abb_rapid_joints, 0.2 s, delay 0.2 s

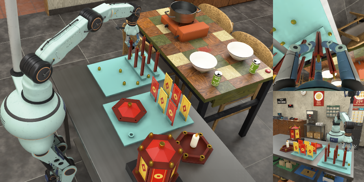R joints -20 59 43 -2 73 -9, 643 234 979, 0 0 -100, 87 49 0, 22, tips 0 -18 147, 16 9 147, -18 10 147. Torso joints 312. Base. Camera -209 -1246 2186, 39 61 -69, 88 -47 8
MoveAbsJ [-20.0,58.9,43.2,-1.9,73.2,-8.7], vmax, fine, tool0;
g_MoveTo 22.3;
Set_thumb [0.0,-18.5,146.7];
Set_index [16.1,9.2,147.0];
Set_middle [-17.8,10.0,146.7];
Set_torso [312.5];
Set_base [0.0,0.0,0.0];

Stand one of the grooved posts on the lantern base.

MoveAbsJ [-20.0,58.9,43.3,-1.9,73.2,-8.7], vmax, fine, tool0;
g_MoveTo 4.3;
Set_thumb [0.0,-10.4,143.3];
Set_index [4.8,2.8,141.2];
Set_middle [-6.8,4.3,141.8];
Set_base [0.1,0.0,0.0];
